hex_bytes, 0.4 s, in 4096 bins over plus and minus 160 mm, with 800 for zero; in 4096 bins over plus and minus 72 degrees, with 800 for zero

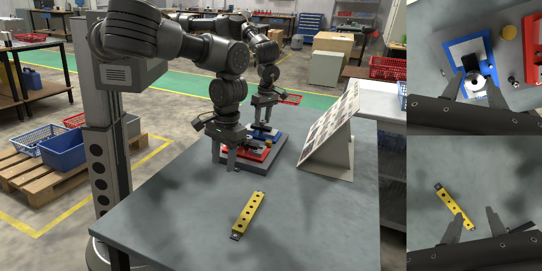R 67 420 695, 0 100 0, -67 0 74, 46. L 263 476 1137, 0 100 0, -84 0 -55, 46. Base. Camera 1422, 1 44 90, 100 -3 0

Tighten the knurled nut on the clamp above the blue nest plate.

80080080080080080095B7F98017FB8008032E8945800800800
